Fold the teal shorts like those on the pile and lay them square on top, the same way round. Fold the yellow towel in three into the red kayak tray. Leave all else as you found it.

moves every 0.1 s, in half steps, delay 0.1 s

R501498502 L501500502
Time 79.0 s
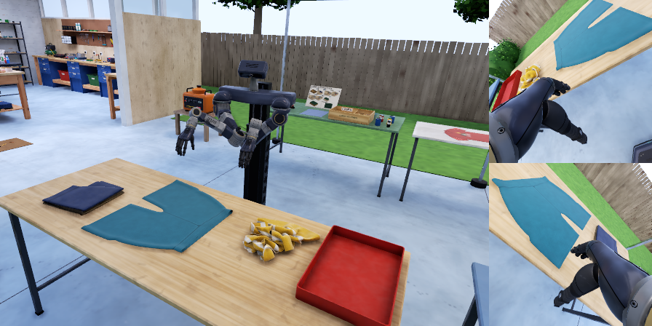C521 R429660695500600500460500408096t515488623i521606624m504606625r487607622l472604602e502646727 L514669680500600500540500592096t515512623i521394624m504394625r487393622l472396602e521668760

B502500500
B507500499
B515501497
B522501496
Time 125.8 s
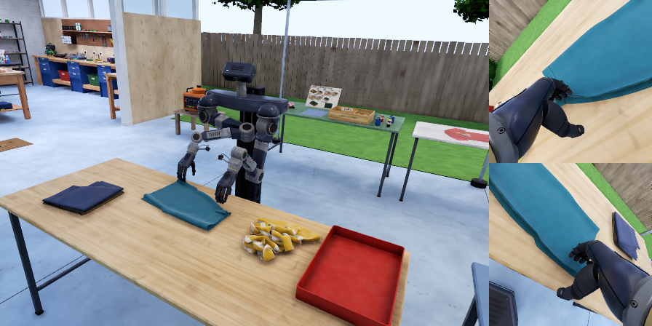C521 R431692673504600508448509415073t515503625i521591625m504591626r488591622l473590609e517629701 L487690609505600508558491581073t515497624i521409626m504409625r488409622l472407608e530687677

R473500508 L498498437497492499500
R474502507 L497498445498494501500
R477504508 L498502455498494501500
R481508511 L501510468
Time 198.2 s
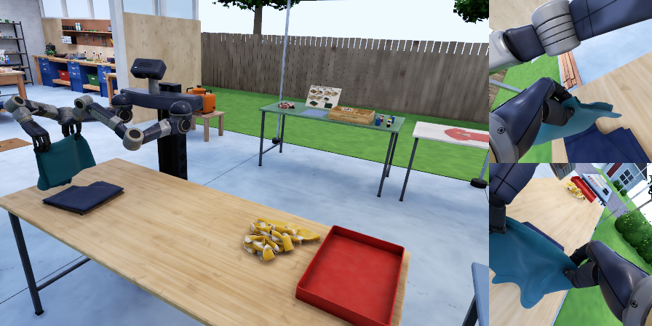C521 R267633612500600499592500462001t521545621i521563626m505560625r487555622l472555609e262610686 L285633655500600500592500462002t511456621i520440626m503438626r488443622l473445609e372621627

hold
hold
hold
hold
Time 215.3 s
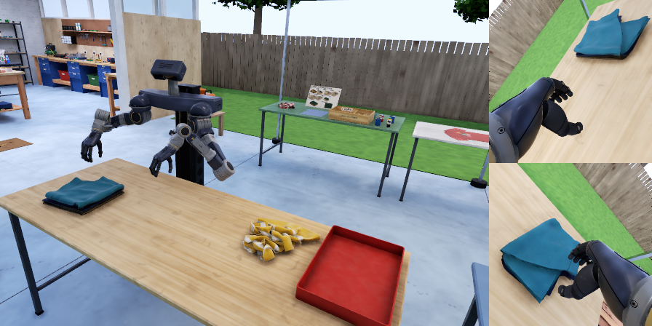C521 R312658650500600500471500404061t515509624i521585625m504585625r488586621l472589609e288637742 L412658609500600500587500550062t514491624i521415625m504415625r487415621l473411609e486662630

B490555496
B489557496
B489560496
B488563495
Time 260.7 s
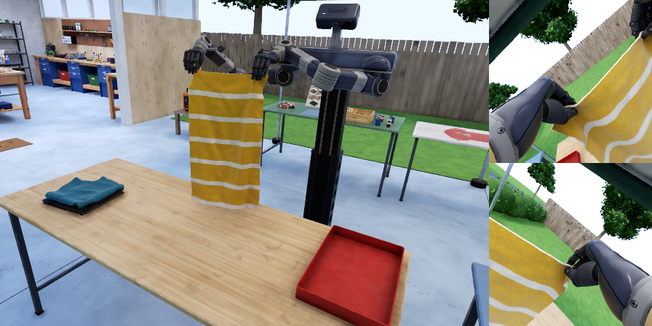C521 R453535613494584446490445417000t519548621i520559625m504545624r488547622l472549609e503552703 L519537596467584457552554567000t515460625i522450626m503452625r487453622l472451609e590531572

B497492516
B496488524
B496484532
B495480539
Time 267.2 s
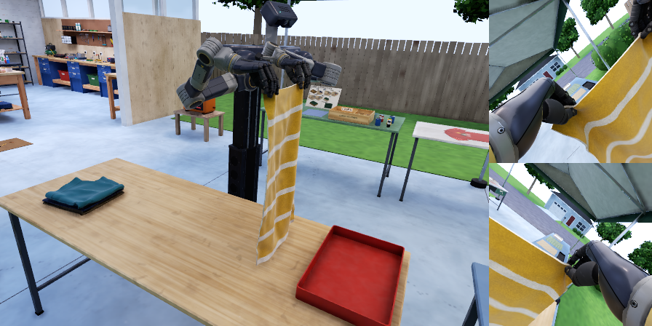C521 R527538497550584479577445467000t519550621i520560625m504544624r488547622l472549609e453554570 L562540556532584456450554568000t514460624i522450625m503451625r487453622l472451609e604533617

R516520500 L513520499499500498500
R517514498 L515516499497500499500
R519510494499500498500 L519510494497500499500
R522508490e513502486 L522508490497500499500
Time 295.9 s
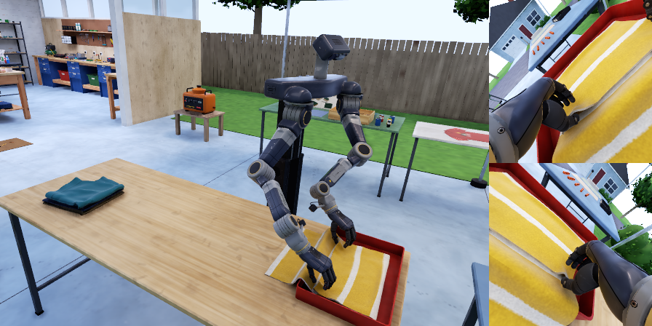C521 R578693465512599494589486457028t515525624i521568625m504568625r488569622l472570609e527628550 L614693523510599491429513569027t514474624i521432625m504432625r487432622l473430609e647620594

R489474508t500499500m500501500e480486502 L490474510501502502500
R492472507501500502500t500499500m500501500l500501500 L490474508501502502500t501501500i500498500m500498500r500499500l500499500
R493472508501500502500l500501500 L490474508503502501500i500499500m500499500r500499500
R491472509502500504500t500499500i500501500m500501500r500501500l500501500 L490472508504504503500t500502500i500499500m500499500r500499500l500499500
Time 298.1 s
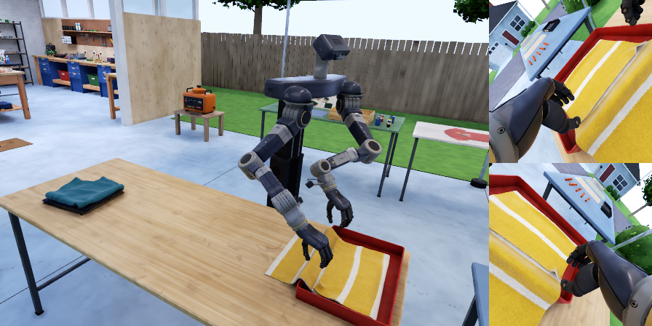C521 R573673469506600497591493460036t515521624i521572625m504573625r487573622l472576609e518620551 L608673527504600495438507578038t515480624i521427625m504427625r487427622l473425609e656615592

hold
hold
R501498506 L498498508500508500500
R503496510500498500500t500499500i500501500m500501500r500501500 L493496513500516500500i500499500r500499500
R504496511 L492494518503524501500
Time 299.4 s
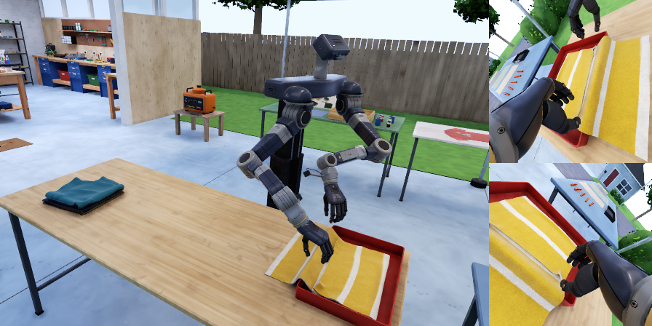C521 R574672474506600497593493465039t515520624i521574625m504574625r487574622l472576609e516620553 L602671536501600497485503599040t515480624i521426625m504426625r487426622l473424609e670615596

R503494514500496500500t500499500l500501500 L487494523503534501500m500499500e528488505
R503494514500496500500 L488494525503534501500
R503494514500496500500 L488494525503536501500t500501500l500499500
R503496514500496500500 L488494525503536501500
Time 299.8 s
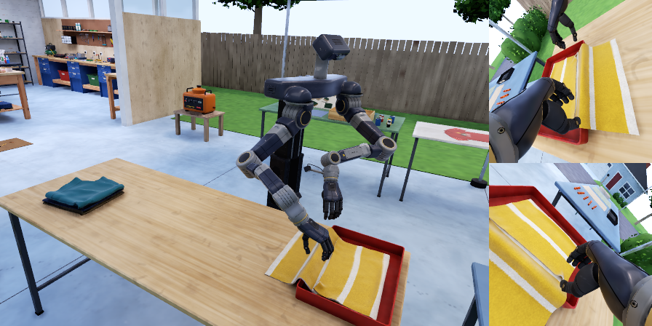C521 R575671476506600498595493468040t515519624i521574625m504575625r487575622l472577609e516620554 L599669541501600498511502599040t515480624i521426625m504425625r487425622l472423609e676612597

R503496514500496500500 L488494525503534501500
R503496514500496500500 L487494523503534501500e520480498
R505496513500496500500i500501500m500501500r500501500 L487496523502534499500i500499500r500499500e518476495
R505496513500496500500 L488496525502534499500e513476495
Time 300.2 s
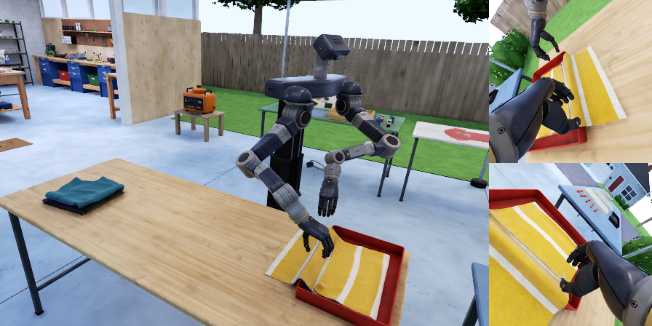C521 R575670479506600498595493471041t515519624i521574625m504575625r487575622l472577609e515621555 L597669546500600500538500593041t514481624i521426625m504425625r487425622l472422609e680609598

R503494514500496500500 L487498526502534499500e511478494
R503494514500494500500 L487498523502534499500e510476492
R503496514 L488498525502536499500e506476490
R503496514500496500500 L488498525502536499500e503474489
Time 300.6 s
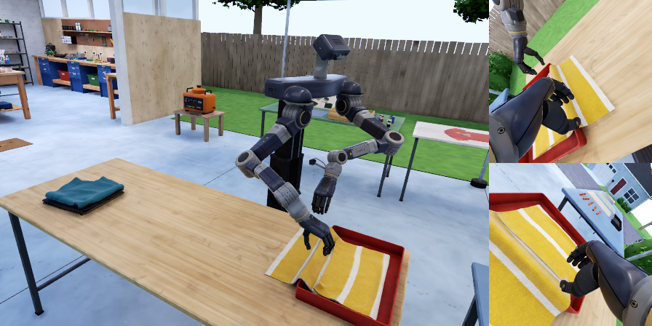C521 R576670481506600498596493475041t515519624i521575625m504575625r487576622l472577609e515621556 L594668551502600501561498579041t514481624i521425625m504425625r487424622l472422609e683604597

R503496514500496500500t500499500l500501500 L488500525502534499500t501501500m500499500e500474488
R503494514500496500500 L486498524502534499500e498474488
R503494514500496500500 L487498526501534497500t500501500e495476487
R503496514500496500500 L487498526501534497500e492478486
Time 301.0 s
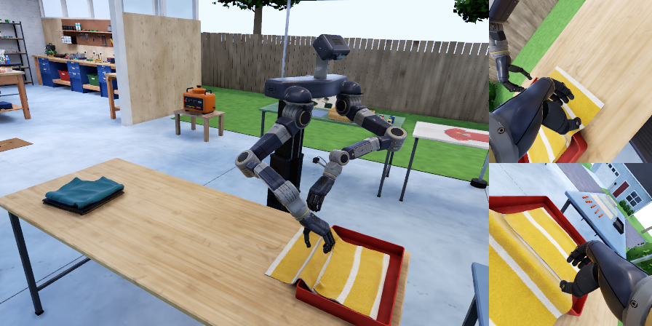C521 R577669484506600498597493477042t515518624i521575625m504576625r487576622l472578609e514621557 L591668555503600502580497560042t515482624i521425625m504424625r487424622l472422609e683599594

R503496514500496500500i500501500 L487498526502534499500l500499500e492484489
R503496514500496500500 L488498525502536499500e490486490
R503494514500496500500 L488498525502536499500e488492491
R503494514500496500500 L487500526502534499500e486498492
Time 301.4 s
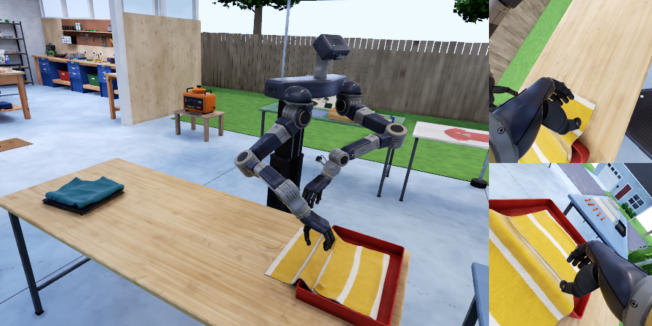C521 R578669486506600499598493480043t515518624i521576625m504576625r487576622l472578609e514621558 L588668560505600501593495537043t515482624i521425625m504424625r487424622l472422609e682595592

R503496514499496498500 L487498523501534497500
R504496511499496498500 L490498519499528498500
R503496510 L493500516500520500500
L499500510
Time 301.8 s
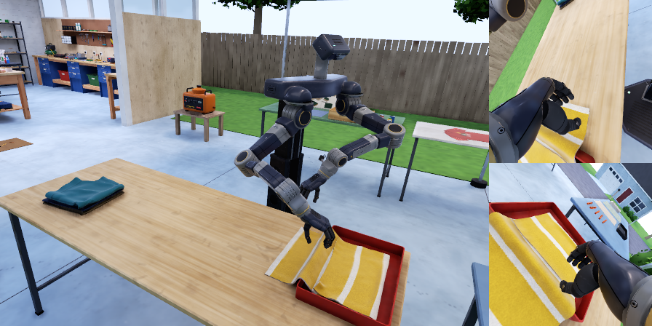C521 R578668489507600499598493483043t515518624i521576625m504576625r487576622l472578609e514621559 L585668565507600501599493513043t515482624i521425625m504424625r487424622l472422609e679595590

hold
L499498503500500500500
L499498503
B501500499
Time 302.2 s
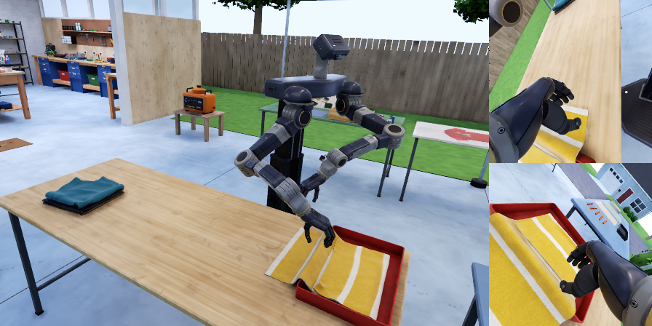C521 R578668489507600499598493484043t515518624i521576625m504576625r487576622l472578609e514621559 L585668566507600501599493509043t515482624i521425625m504424625r487424622l472422609e678595590

B504502492
B511505479
B518507463
B525509450
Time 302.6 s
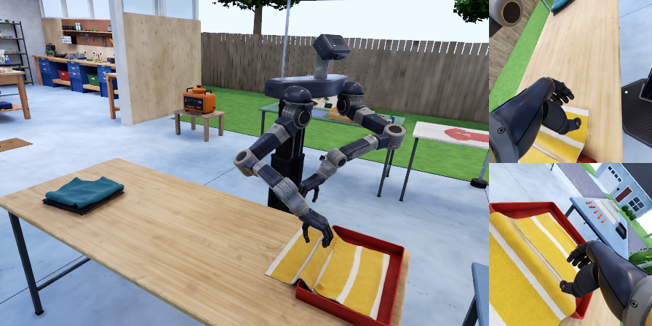C521 R576668489507600498598492481043t515518624i521576625m504576625r487576622l472578609e514621560 L585668565507600500600493506043t515482624i521425625m504424625r487424622l472422609e679595587

B530511441
B534513434
B536513430
B535513431
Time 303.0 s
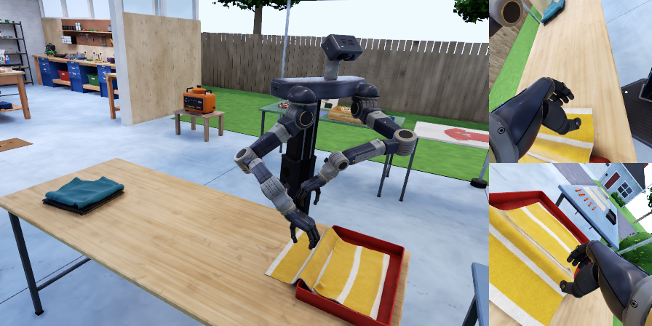C521 R563668487507600497593493464043t515518624i521576625m504576625r487576622l472578609e514621568 L585668560507600499599493488043t515482624i521425625m504424625r487424622l472422609e681595565

B533512435
B529510443
R500498504 B523508453
B517507466
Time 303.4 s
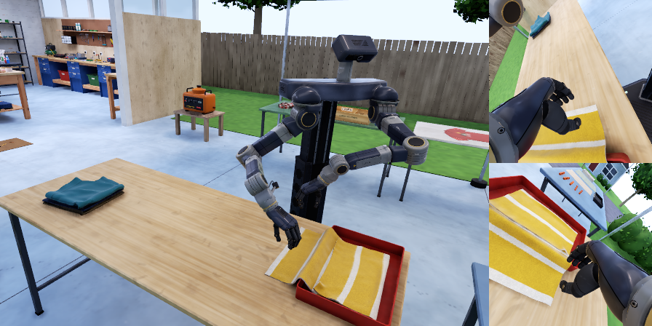C521 R547668487506600496584493446043t515518624i521576625m504576625r487576622l472578609e516621577 L584668555506600498595493469043t515482624i521425625m504424625r487424622l472422609e679595541

B509504481
hold
hold
hold
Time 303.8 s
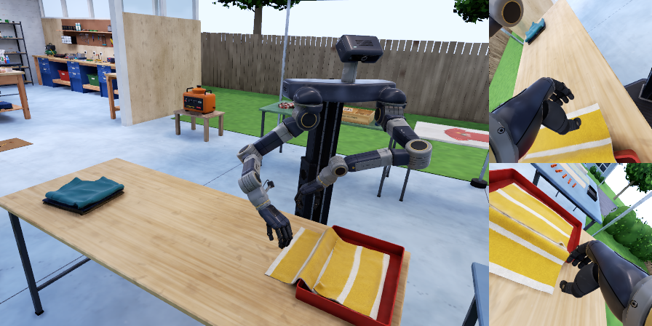C521 R542668488506600496580493441043t515518624i521576625m504576625r487576622l472578609e516622581 L583668553506600498592493462043t515482624i521425625m504424625r487424622l472422609e677595533

hold
hold
hold
hold
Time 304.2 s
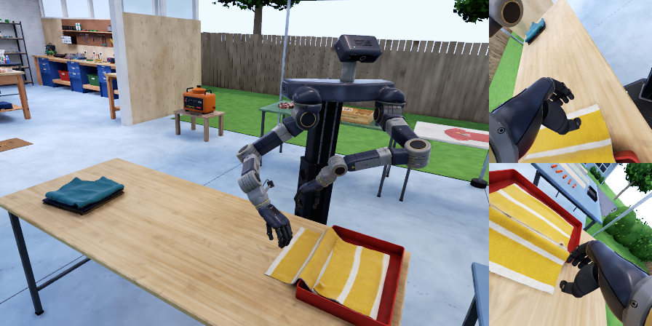C521 R542668489506600496580493441043t515518624i521576625m504576625r487576622l472578609e516622580 L583668554506600497592493463043t515482624i521425625m504424625r487424622l472422609e677595533

hold
hold
hold
R501502502 L501502502
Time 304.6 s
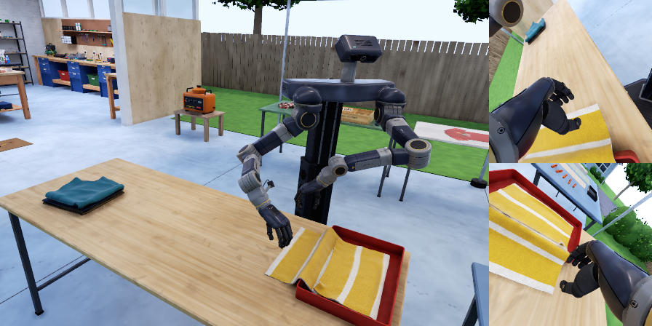C521 R542668489506600495580493441043t515518624i521576625m504576625r487576622l472578609e516621580 L583668554506600498593493463043t515482624i521425625m504424625r487424622l472422609e677595533

R503514501e499516498 L503514501e500516500
R504530503e499534498 L502532504e500534500
R502542504e501544497 L502544504e498546501
R499550503e504544498 L501550502e499548503
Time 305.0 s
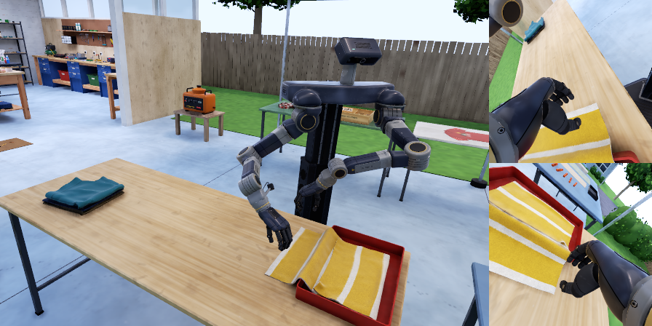C521 R542672489506600496580493441043t515518624i521576625m504576625r487576622l472578609e516625580 L583672554506600498593493463043t515482624i521425625m504424625r487424622l472422609e677599533

R501548502e504542498 L501548502e499546503
R501538502e501538497 L501540502e498540501
R501532502e499536498 L501532502e499536498
R501522502e495532498 L501522502e501530497
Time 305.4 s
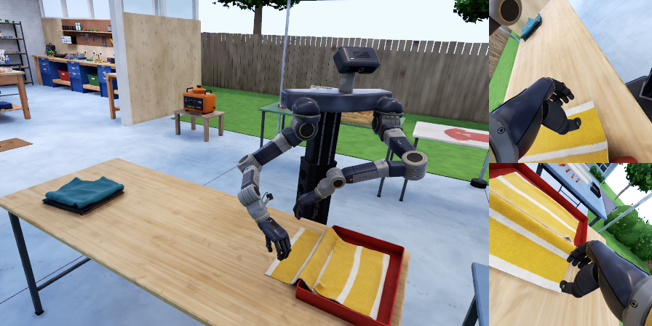C521 R542682488506600496580493441043t515518624i521576625m504576625r487576622l472578609e517635580 L583682554506600498593493463043t515482624i521425625m504424625r487424622l472422609e677609533

Re495518498
R502498504 L502500504
R502498504 L502500504
hold
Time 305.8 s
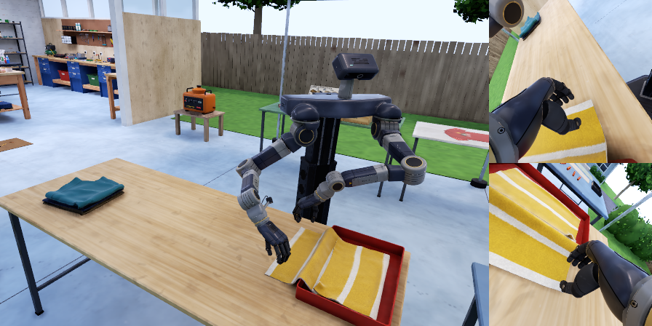C521 R542685488506600495580493441043t515518624i521576625m504576625r487576622l472578609e516639580 L583685554506600498593493463043t515482624i521425625m504424625r487424622l472422609e677613533

hold
R499506503 L500506504500502500500
R496514502500498500500 L501514506500506500500
R495522503501496502500 L499522507499510498500
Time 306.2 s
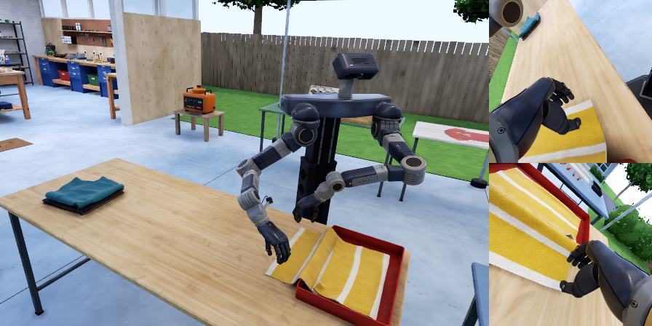C521 R542686489506600495580493441043t515518624i521576625m504576625r487576622l472578609e517639580 L583686554506600498592493462043t515482624i521425625m504424625r487424622l472422609e677613533

R495526503501496502500 L496528509499512498500
R492528502501496502500 L497530511499512498500
R492530502501496502500 L499530510499512498500
R496530502501496502500 L499532507499510498500e485512506
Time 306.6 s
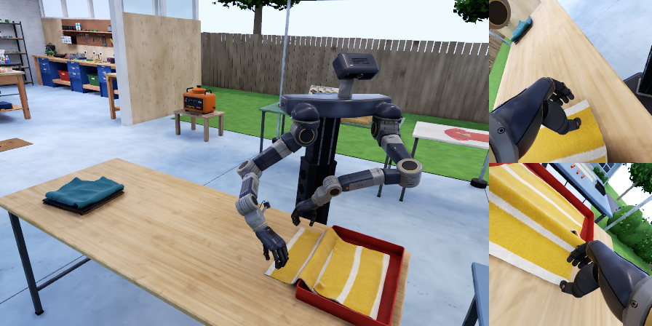C521 R540692489505600497582494443043t515518624i521576625m504576625r487576622l472578609e517640579 L582692555507600497589492455043t515482624i521425625m504424625r487424622l472422609e674617534

R499528503 L498530505
R501524502 L500524504498502501500
R501516502 L502518504
R502506504
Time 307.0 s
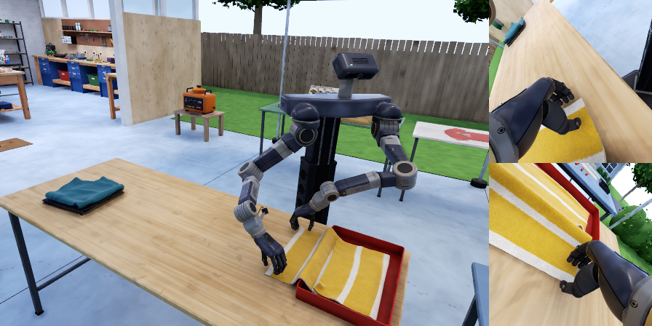C521 R539698489505600497583495444043t515518624i521576625m504576625r487576622l472578609e519642578 L582698556508600496586491450043t515482624i521425625m504424625r487424622l472422609e672620536

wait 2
R501498502
L501500502
R501502502 L501502502
R501504502 L502504504
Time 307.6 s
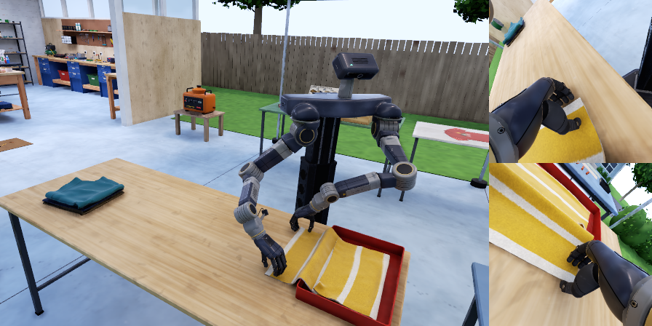C521 R539699489504600497583495444043t515518624i521576625m504576625r487576622l472578609e519642578 L582699556508600495586491450043t515482624i521425625m504424625r487424622l472422609e672621536

R501506502 L504506503
R501506502 L503506501
R504506503 L501504502
R502506504m500501500 L501504502i500499500
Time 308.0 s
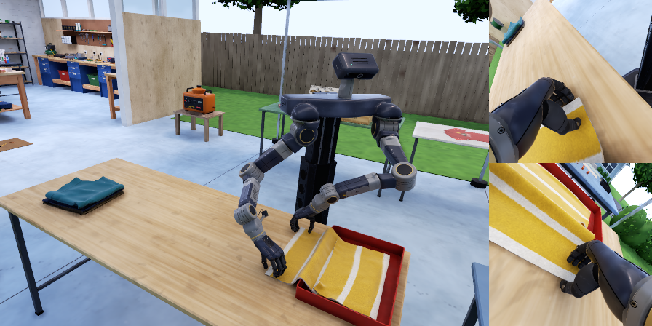C521 R539701489505600497583495444043t515518624i521576625m504575625r487576622l472578609e520643578 L582701556508600496586491450043t515482624i521425625m504424625r487424622l472422609e672622536

Ri499500500
R501506502r500498500l500498500 L503506501t500499500i499500500r500503500l500503500
R503506501t501505500i500497500m500498500r500495500l500494500 Lt500493500i500503500m500502500r500506500l500507500
Rt501514498i500493499m500496499r500495500 L504504500t501486498i500506499m500503499
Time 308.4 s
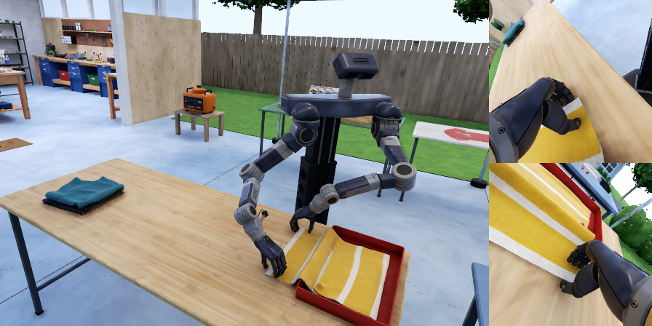C521 R539701489504600497583495444043t515518624i521576625m504576625r487576622l472578609e520643577 L582701556507600496586492450042t515482624i521426625m504425625r487425622l472422609e672622537

R504506500t502527494i500487498m500493499 L505504497t502476494i500512498m501507499r500504500
R504504500t503530491i500485496m500492498r500497500l500498500 L507504496t503470490i499518496m501510498r500503500l500503500
R504502503t503531487i499481495m500489498r500495500l500496500 L506504499t502479492m500509498r500504500l500504500
R502502504t501515494i499487497m500491499r500494500l500494500 L505502502t501492498i500507499m500506499r500506500l500506500
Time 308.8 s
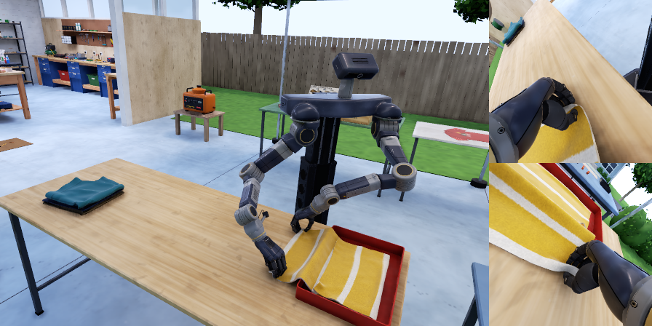C521 R540701488505600497583494445011t517541619i521565623m504569623r487570622l472572609e520643577 L582701556507600496586492450009t517459619i521437623m504432624r487431622l472429609e672622537

R502502504t500505499i500492499r500494500l500494500 L504502503t500501501i500505500m500503500r500506500l500506500
R503504501t500502500i500493499m500496500r500495500l500494500 Lt499503502i500504500m500501501r500505500l500505500
R503504501t500498502i500495500m500498501r500495500l500495500 L504504500t499505502i500502500r500504500l500504500
R503504501t499496503i500497500l500496500 L506506499t499504502l500503500
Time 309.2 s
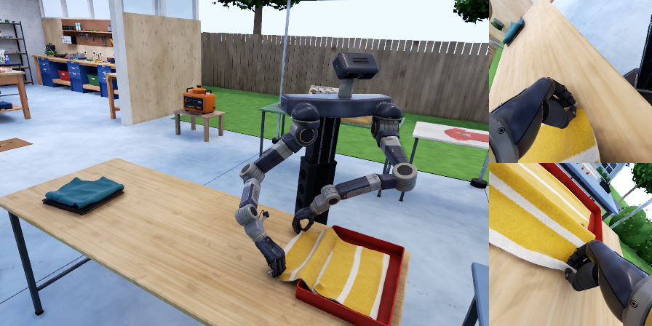C521 R541701488505600497583494444002t517545619i521561624m504562623r487563622l472565609e520643577 L582701556507600496586492450004t517457620i520439624m504437623r487438622l472436609e673622537

R503504501t499495503r500497500l500497500 L508506498t499504502r500502500
R503506501t499497502m500499501r500497500l500498500 Lt500501501i500502500m500501500
R504506500l500498500 L508506498t501492498i500506499m500504500l500501500
Rt500502500i500497500m500499501 Lt502484494i500510497m500506499r500501500
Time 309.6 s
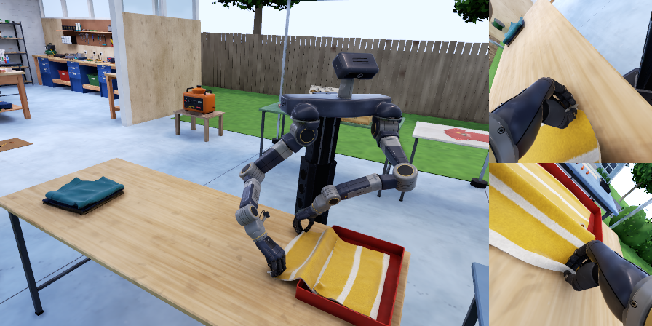C521 R541701488505600497583494444004t516540622i520559624m504560624r487559622l472560609e520643577 L583701555507600496586492450007t516460621i521440624m504437624r487440622l472439609e673623537

R503504501t501509497i500494499m500497500r500498500l500498500 L506504499t503478489i500513495m500508497r500502500l500502500
R504504500t501515494i500491497m500496499 L506504499t503477488i499515494m500508497r500503500l500503500
R504506500t502522490i500487496m501494498r500498500l500498500 L506504499t502483490
Rt503526487i499485494m501493497 L506504499t503481489i499516494m501508497r500502500
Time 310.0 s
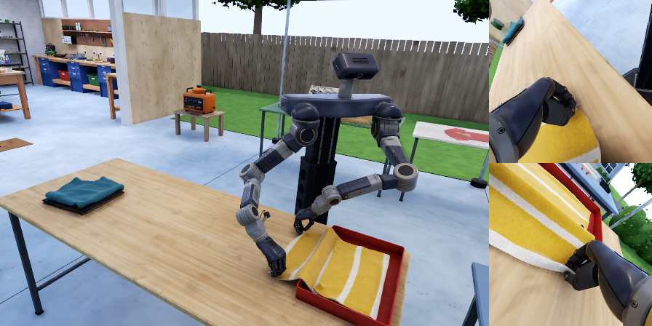C521 R542701487505600497583494444002t516540622i521557624m504558624r487556622l472558609e520643576 L584702555507600496586492450000t517450618i521444623m504442623r487442622l472441609e674623537

R505504502t504532482i499482492m501491496 L505504497t503479487i500518493m501509497r500502500l500502500
Rt504534480i499480491m500490496r500498500l500499500 L505506497t504478487i499520492r500502500
R504506500t505535479m500490496l500498500 L505506497t504476485i497520491m500509497r500503500l500502500
R504504500i499478490m500489495 Lt503476485m500510496r500503500l500503500
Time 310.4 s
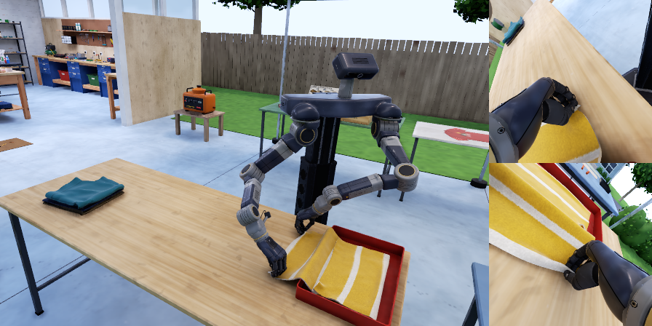C521 R542701487505600497583494444000t516541622i520557624m504557624r487555622l472557609e520643576 L584701554507600496586492450000t517449618i526447623m504444624r487445622l472443609e674623537

Rt505536478r500498499l500498500 L504504500t504476485m500511496
Lt505476484i497519491
Rt505536478 Lt506475484r500501500l500501500
R502506504r500499500 Li498520490m502511495r500502500l500501500
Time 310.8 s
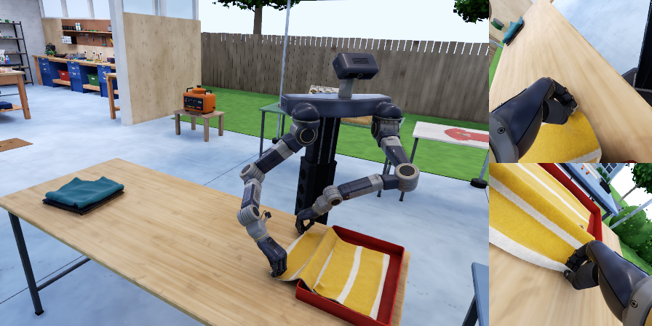C521 R542701487505600497583494444000t517542622i522557625m504556624r487553621l472554609e521643576 L585701555507600496586492450000t514448618i521447624m503445624r487448622l472446609e675623537

Ri498477489m501489495 Li498521490
Lt507474483l500501500
R503508501m501488495 Ll500501500
Lm501512495
R501506502l500499500 Lt506474482r500501500l500501500
Ri500476489
Li497521489
R501506502t505537477 L504504500
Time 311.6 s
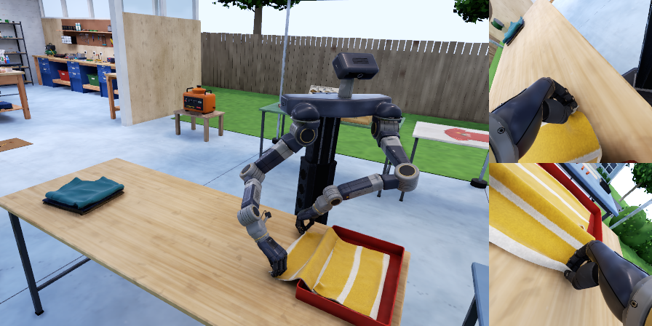C521 R543701487505600497583494444000t516542622i520558625m504556624r487552621l472554609e521643576 L585701554507600496586492450000t514448619i522448624m503445624r487450622l472448609e675623537

R501502502 L504500500
R502496504 L503494501t506473482
R502490504t505537477r500499500 L502486499
R501482502 L503480501
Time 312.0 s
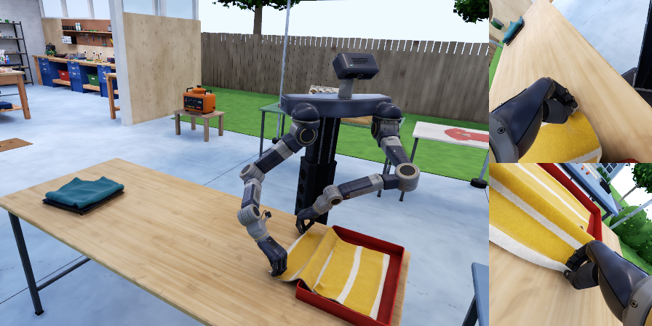C521 R543700487505600497583495444000t516542622i521558625m504556624r487552621l472553609e520643576 L585700554508600496586491450000t514448619i522448624m503445624r487450622l472448609e675622537

R503476501 L504478503
R504476503 L502478504
R502478504 L501478502
R501478502 L501478502
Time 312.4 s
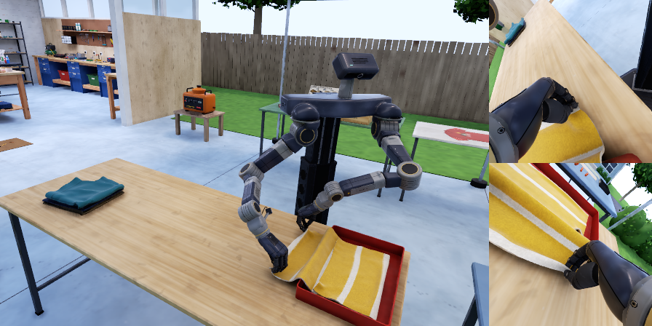C521 R543696487504600497583495444000t517542622i521558625m504556624r487551621l472553609e520642576 L585696554508600495586491450000t514447619i522449624m502445624r487450622l472448609e676620536

R502478499 L501480502
R503480501 L501480502
R501484502501500502500 L503484501
R501488502 L504490503e497488495
